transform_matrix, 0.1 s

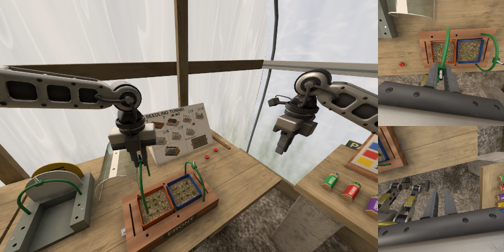R 399 -369 290, 0 0 -100, 35 -94 0, 14. L 440 85 266, 0 0 -100, 7 -100 0, 15. Base. Head -10 29. Camera 130 -15 557, 86 -15 -49, -17 -99 0
right matrix: 0.938 0.347 0.002 0.399 0.347 -0.938 0.000 -0.369 0.002 0.000 -1.000 0.290; gripper: 0.014
left matrix: 0.998 0.067 -0.004 0.440 0.067 -0.998 0.005 0.085 -0.004 -0.005 -1.000 0.266; gripper: 0.015
base: 0.000 0.000 0.000
head: -0.167 0.509

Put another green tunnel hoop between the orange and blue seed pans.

right matrix: 0.938 0.347 0.002 0.399 0.347 -0.938 0.001 -0.370 0.003 -0.001 -1.000 0.290
left matrix: 0.974 0.227 0.004 0.439 0.227 -0.974 0.003 0.043 0.004 -0.002 -1.000 0.249; gripper: 0.000
